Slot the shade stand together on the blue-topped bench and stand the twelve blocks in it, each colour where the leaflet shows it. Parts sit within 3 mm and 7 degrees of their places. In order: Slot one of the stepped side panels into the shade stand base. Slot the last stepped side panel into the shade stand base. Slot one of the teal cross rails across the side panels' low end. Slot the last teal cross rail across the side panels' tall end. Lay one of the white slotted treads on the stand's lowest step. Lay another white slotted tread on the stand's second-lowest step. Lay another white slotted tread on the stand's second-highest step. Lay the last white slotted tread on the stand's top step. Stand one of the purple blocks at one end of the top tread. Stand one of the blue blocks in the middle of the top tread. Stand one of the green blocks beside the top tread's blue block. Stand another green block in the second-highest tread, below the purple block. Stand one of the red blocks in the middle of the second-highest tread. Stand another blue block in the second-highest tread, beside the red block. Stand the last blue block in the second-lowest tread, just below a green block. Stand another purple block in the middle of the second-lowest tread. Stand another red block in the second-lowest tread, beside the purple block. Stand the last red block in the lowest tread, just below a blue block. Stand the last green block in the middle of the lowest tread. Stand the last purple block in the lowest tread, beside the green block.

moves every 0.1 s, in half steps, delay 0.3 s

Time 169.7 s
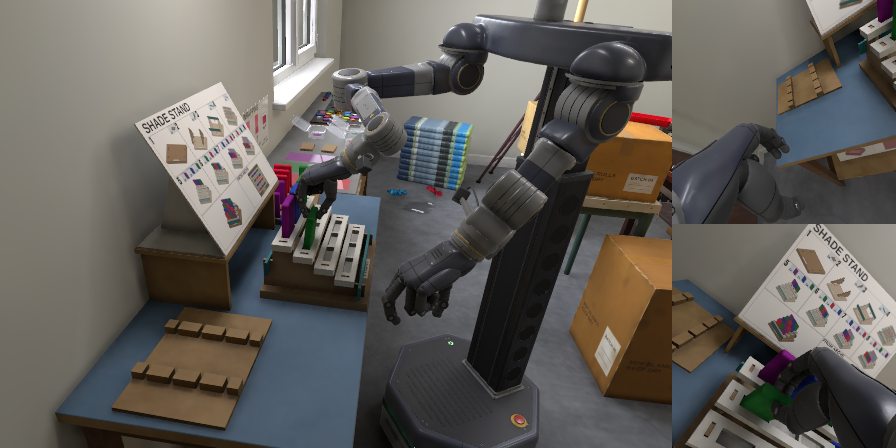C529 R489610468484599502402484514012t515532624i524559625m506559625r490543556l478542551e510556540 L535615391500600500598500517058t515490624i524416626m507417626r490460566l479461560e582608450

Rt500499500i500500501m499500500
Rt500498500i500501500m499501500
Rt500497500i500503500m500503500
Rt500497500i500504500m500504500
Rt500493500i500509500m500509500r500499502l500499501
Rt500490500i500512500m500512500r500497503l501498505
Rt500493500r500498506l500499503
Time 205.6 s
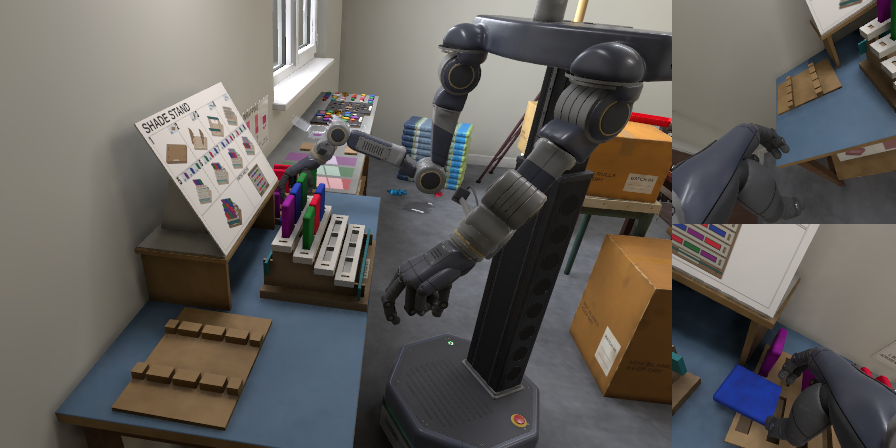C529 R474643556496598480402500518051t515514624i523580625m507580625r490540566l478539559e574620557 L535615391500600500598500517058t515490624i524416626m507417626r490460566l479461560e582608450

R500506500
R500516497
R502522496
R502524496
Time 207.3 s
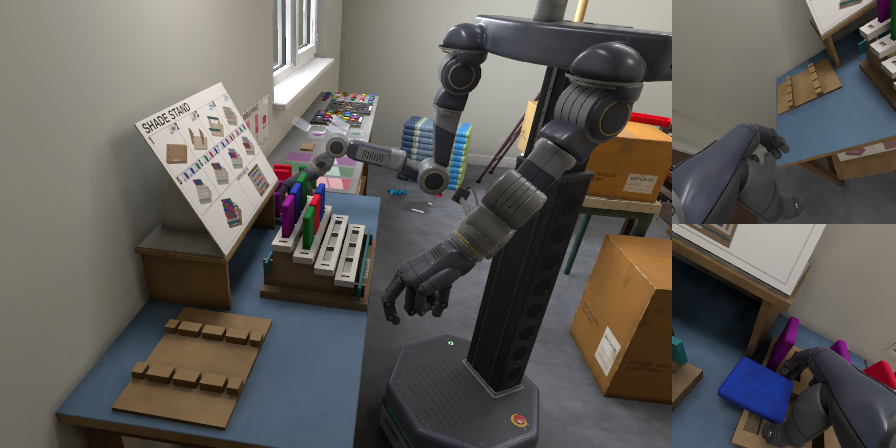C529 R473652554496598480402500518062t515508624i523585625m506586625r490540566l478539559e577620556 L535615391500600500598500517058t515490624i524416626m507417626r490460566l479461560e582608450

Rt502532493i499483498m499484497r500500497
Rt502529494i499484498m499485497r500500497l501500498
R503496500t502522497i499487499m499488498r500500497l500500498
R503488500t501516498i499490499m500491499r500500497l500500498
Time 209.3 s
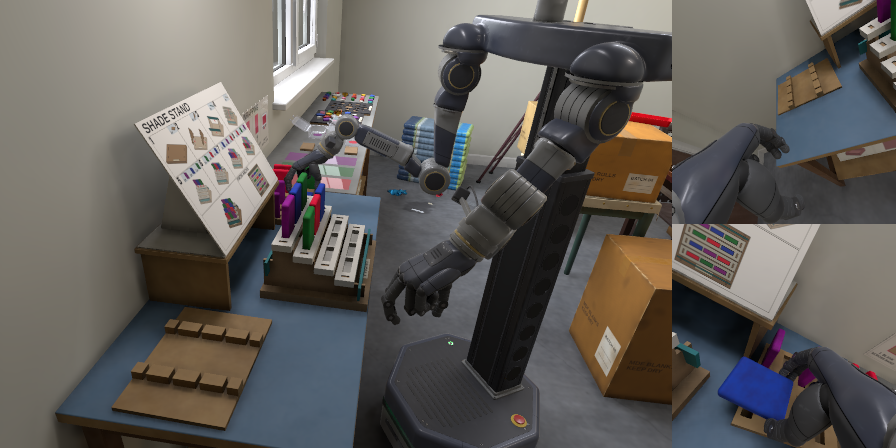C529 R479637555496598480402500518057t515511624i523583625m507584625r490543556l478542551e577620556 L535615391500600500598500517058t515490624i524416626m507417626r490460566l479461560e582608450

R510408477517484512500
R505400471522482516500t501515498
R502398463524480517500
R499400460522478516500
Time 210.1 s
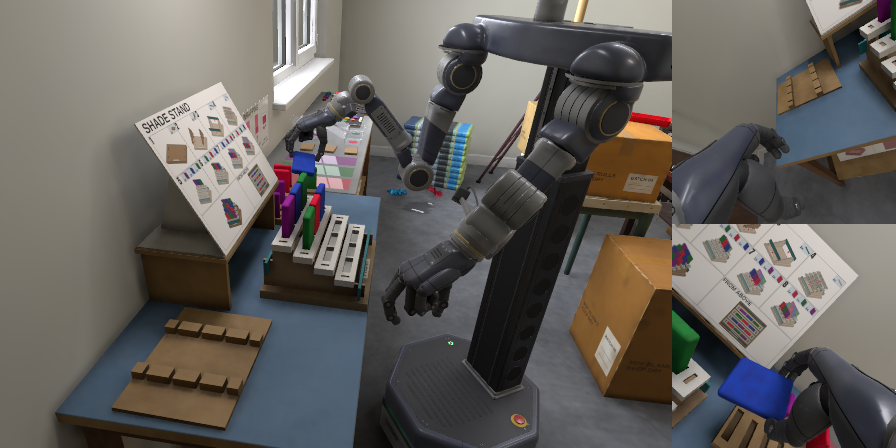C529 R481604546482598500402482496057t515511624i524583625m506584625r490543556l478542551e563618557 L535615391500600500598500517058t515490624i524416626m507417626r490460566l479461560e582608450

R509444424524480517500
R518458422524480517500
R526474423522478518500
R534488423522478518500
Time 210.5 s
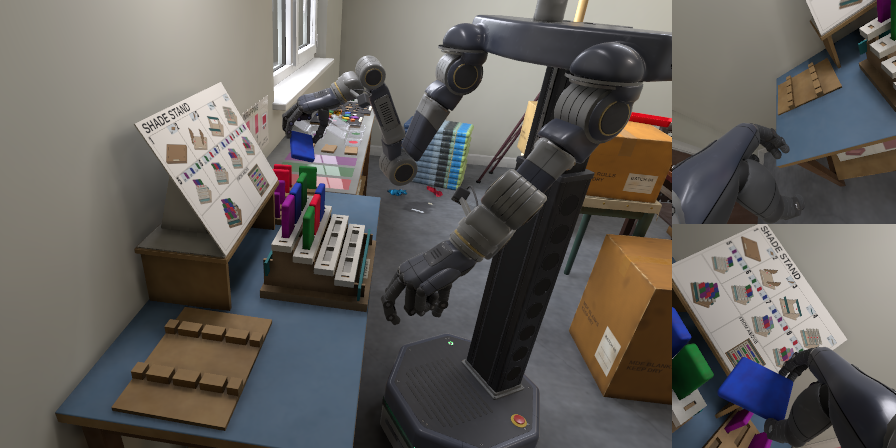C529 R479585531467593516408471473057t515511624i524583625m506584625r490543556l478542551e549612554 L535615391500600500598500517058t515490624i524416626m507417626r490460566l479461560e582608450

R538500422524478517500t501514499
R542506424524478517500
R545514427524478517500
R544522430524478517500
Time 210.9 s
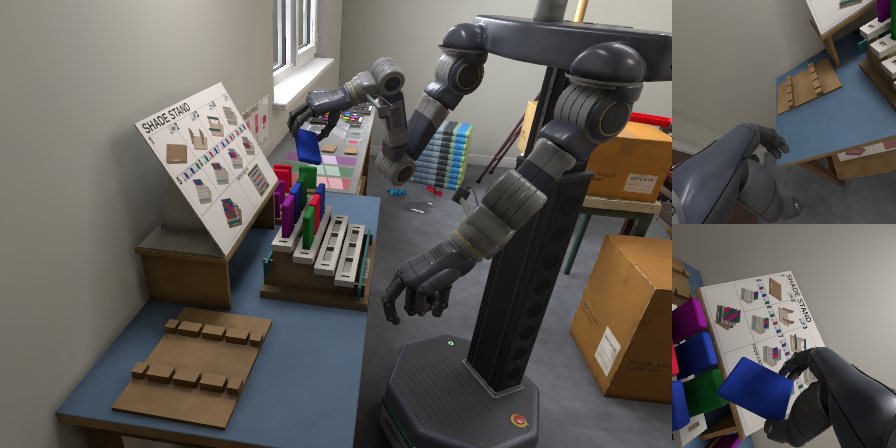C529 R483580516453585524417467456057t515511624i524583625m506584625r490543556l478542551e547611549 L535615391500600500598500517058t515490624i524416626m507417626r490460566l479461560e582608450

R544528433524478517500
R542532437524478517500e526512510
R538536442524478517500
R535538447524478517500
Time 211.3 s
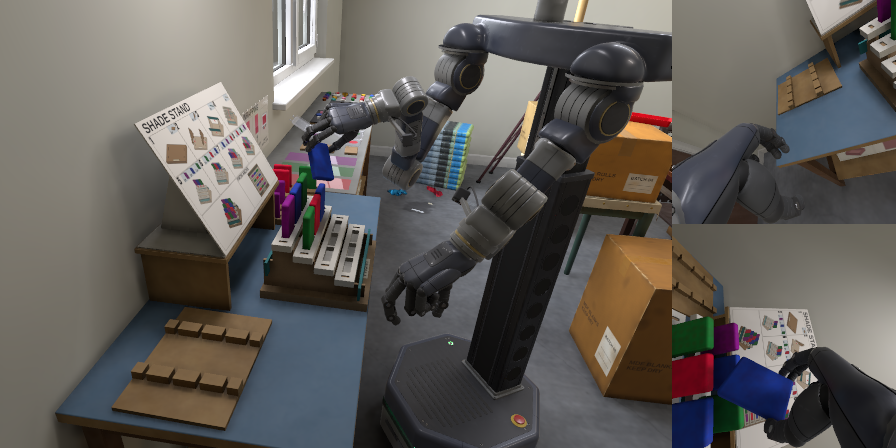C529 R493583497437571531432467434058t515511624i524583625m506584625r490543556l478542551e551613547 L535615391500600500598500517058t515490624i524416626m507417626r490460566l479461560e582608450

R531542453524478517500
R527546456524478517500
R521548458524478517500
R516548462524478517500
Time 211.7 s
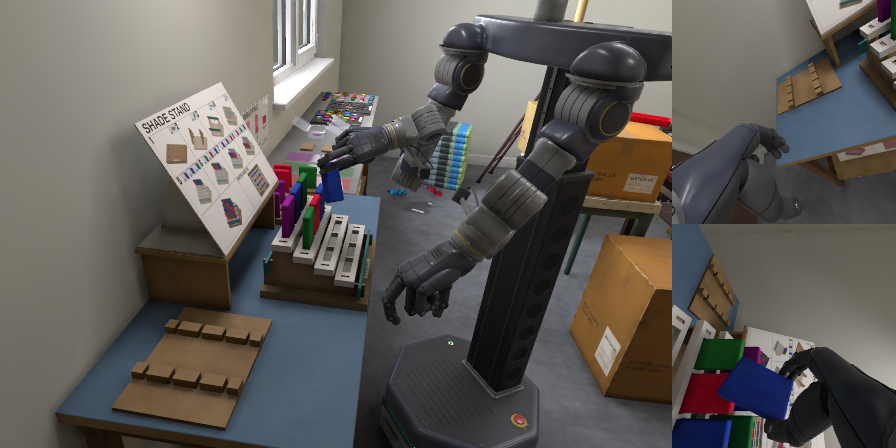C529 R500591484423556531448474419058t515511624i524583625m506584625r490543556l478542551e558616549 L535615391500600500598500517058t515490624i524416626m507417626r490460566l479461560e582608450

R510548464522478518500
R506548465522478518500
R501548469522480516500
R496544472520482512500
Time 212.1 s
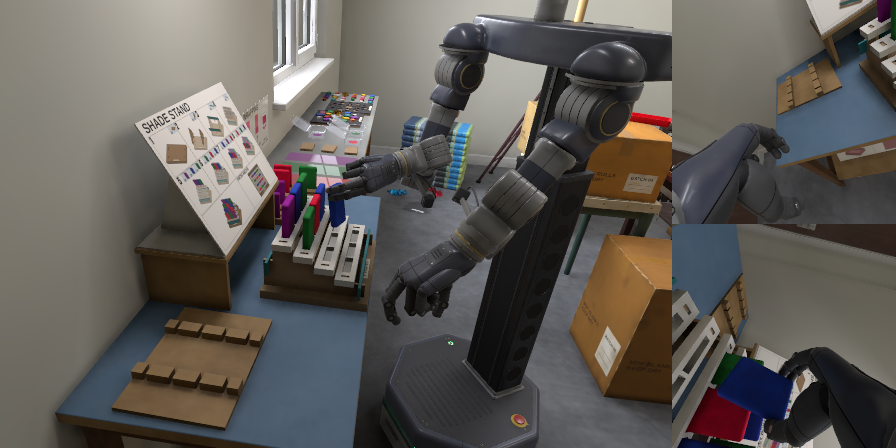C529 R504601475412539526465484408058t515511624i524583625m506584625r490543556l478542551e565618553 L535615391500600500598500517058t515490624i524416626m507417626r490460566l479461560e582608450

R491538482513488510500
R490528490508492507500
R494516499
R500504503
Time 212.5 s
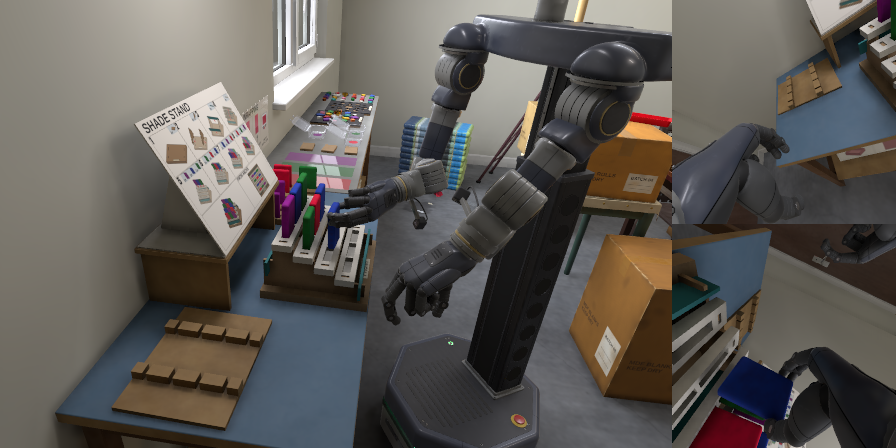C529 R503611467405525519480496402058t515511624i524583625m506584625r490543556l478542551e570619556 L535615391500600500598500517058t515490624i524416626m507417626r490460566l479461560e582608450

Rt500515499m500493499
hold
R501498502500498500500
R501506502500496503500
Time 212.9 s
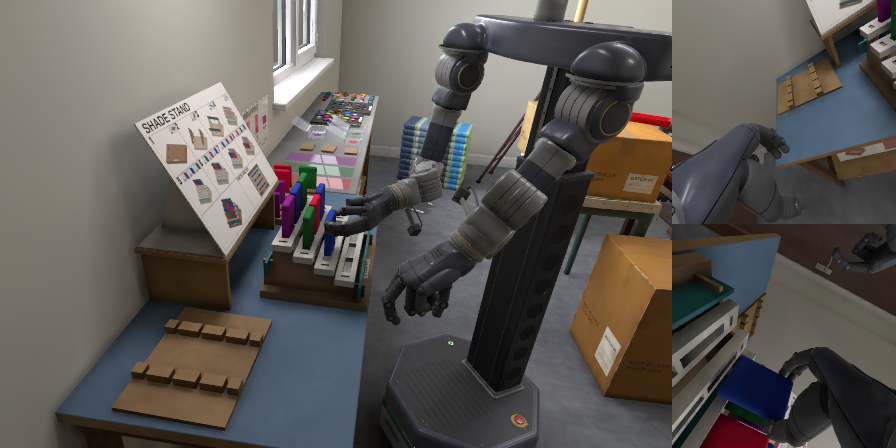C529 R502614466404523517482498402058t515511624i524583625m506584625r490543556l478542551e571619557 L535615391500600500598500517058t515490624i524416626m507417626r490460566l479461560e582608450

R500514503501494504500
R500514503502496503500
R502510503
R501508502
R501510502
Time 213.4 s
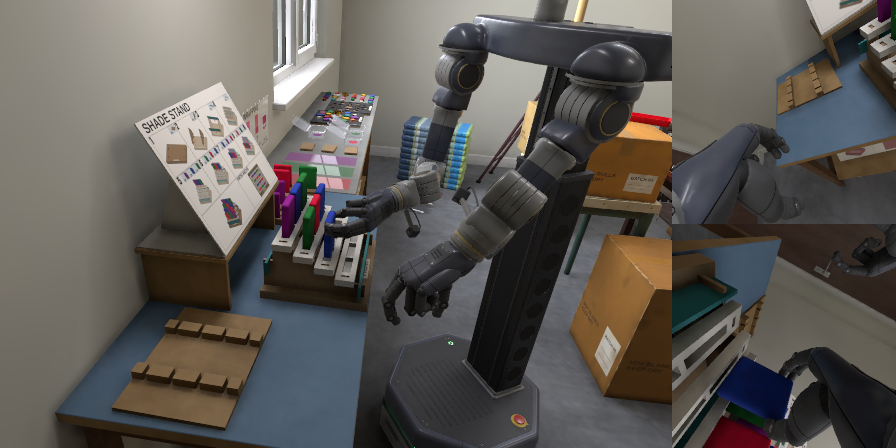C529 R501615466403522514485498401057t515511624i524583625m506584625r490543556l478542551e574620558 L535615391500600500598500517058t515490624i524416626m507417626r490460566l479461560e582608450

R501510502
R501510502
hold
hold
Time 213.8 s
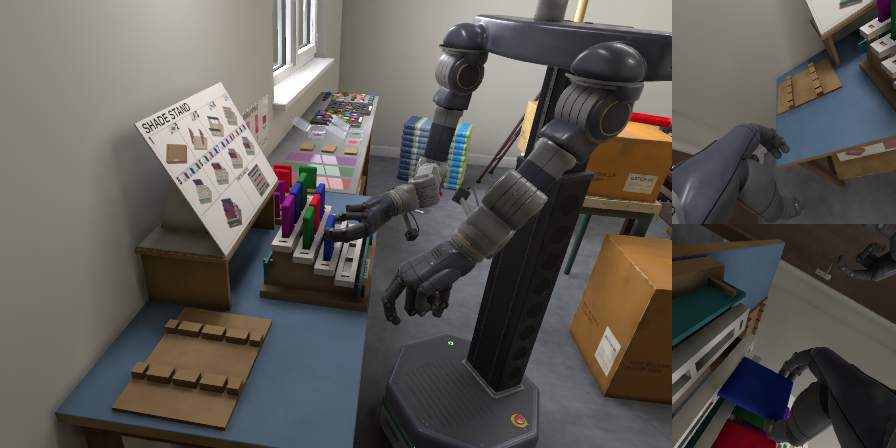C529 R501617466403521514486499401057t515511624i524583625m506584625r490543556l478542551e575620558 L535615391500600500598500517058t515490624i524416626m507417626r490460566l479461560e582608450

hold
Rt500508500i500496500m500496500
Rt499500500i500499500m500499500
Rt500499500i500502500m500502500
Rt500498500i500503500m500503500
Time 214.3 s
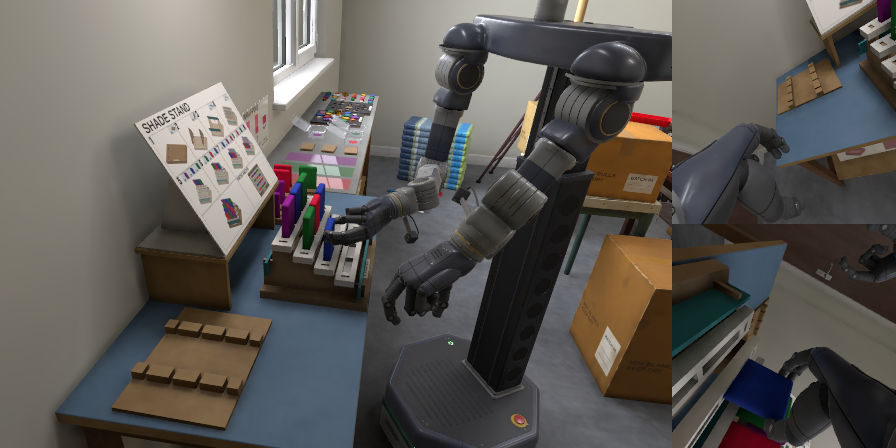C529 R501619466403521514485499401057t515511624i524583625m506584625r490543556l478542551e575620558 L535615391500600500598500517058t515490624i524416626m507417626r490460566l479461560e582608450

Rt500497500i500504500m500504500
Rt500492500i500507500m500507500r500499502l500499501
Rr500497503l500500503
Rr500498506l500499504
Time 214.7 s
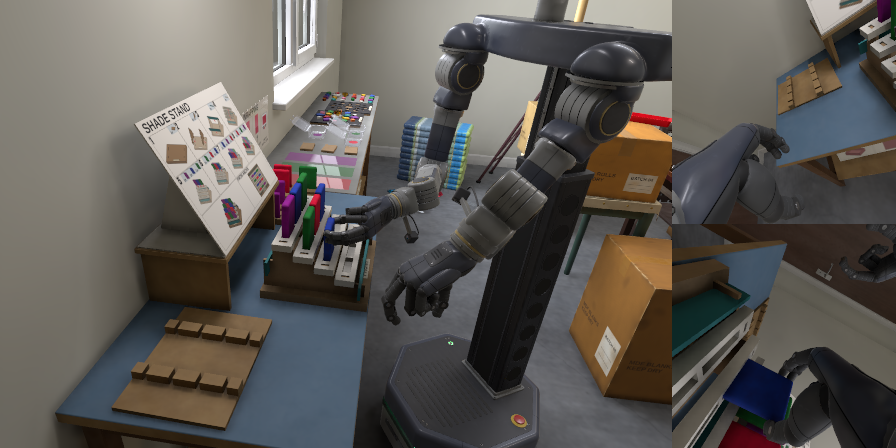C529 R501619466403521514485499401062t515509625i524585625m507586625r490543556l478542551e575620558 L535615391500600500598500517058t515490624i524416626m507417626r490460566l479461560e582608450

Rr500499504l501497504
Rl501498504
R502500503501500504500r500500502l501499504
R504500502501500512500r500500502
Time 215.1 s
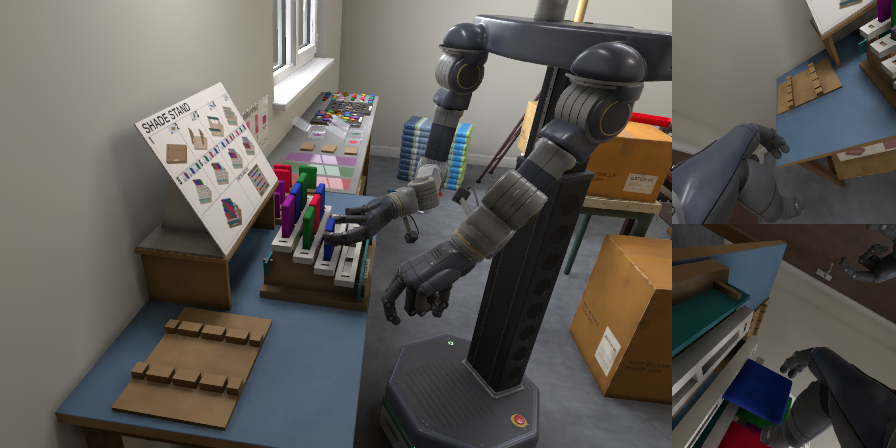C529 R501619466403521514485499401076t515502625i524592626m507592625r490540559l478541554e575620558 L535615391500600500598500517058t515490624i524416626m507417626r490460566l479461560e582608450

R506490501501500514500r500500502
R506470501501500512500r500500502
R503454508501500507500r500500502
R501444517r500500502
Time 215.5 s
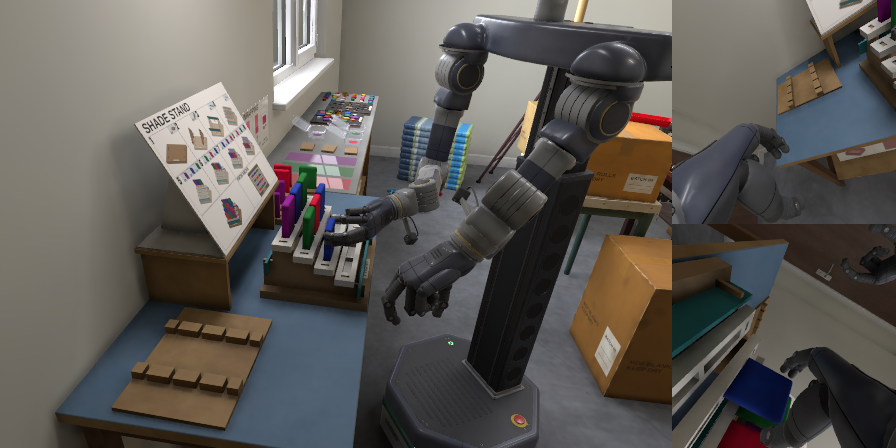C529 R501619466403519514485499401076t515501625i524592626m507592625r490540563l479539558e576620559 L535615391500600500598500517058t515490624i524416626m507417626r490460566l479461560e582608450

R488444540498498491500
R469446567497498477500
R468458566496498478500
R485480532497498490500
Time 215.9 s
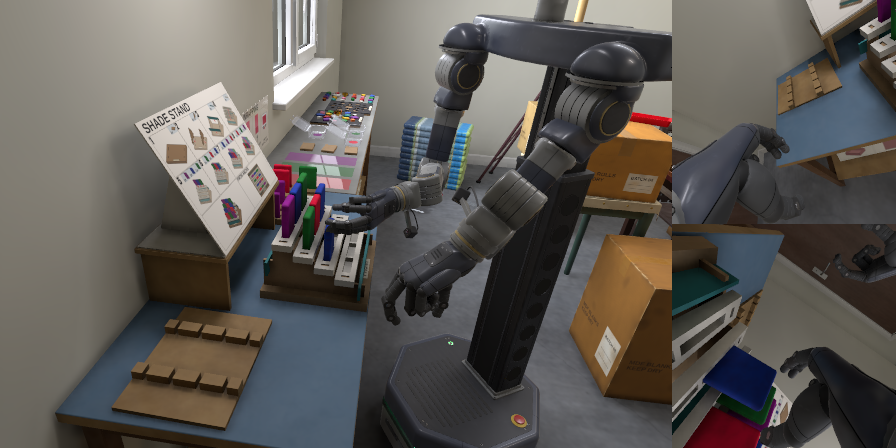C529 R502610468402511514486499401076t515501625i524592626m507592625r490540566l479539559e577620559 L535615391500600500598500517058t515490624i524416626m507417626r490460566l479461560e582608450

hold
R501498502
hold
hold
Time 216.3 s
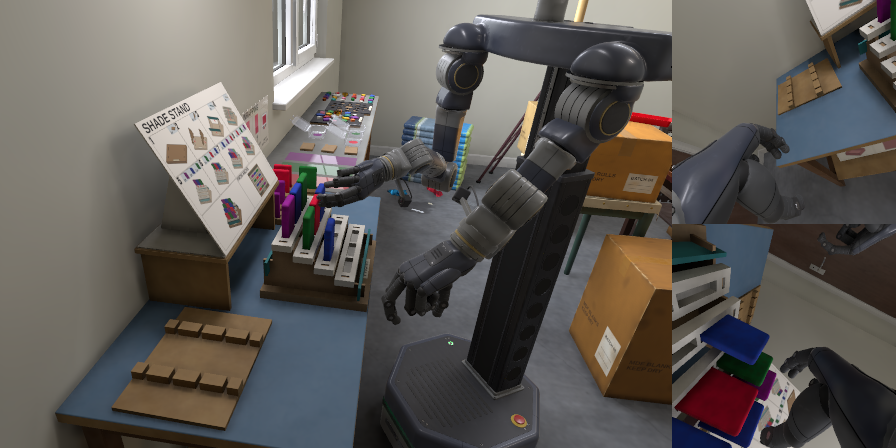C529 R497602479404525512487498401076t515501625i524592626m507592625r490540566l479539559e582620560 L535615391500600500598500517058t515490624i524416626m507417626r490460566l479461560e582608450

R492488516499500496500t500508500i500492500m500492500
R482478532499500488500t500511500i500489500m500488500
R464474558497498480500t500511500i500489500m500488500
R452474581495498471500t500510500i500489500m500489500
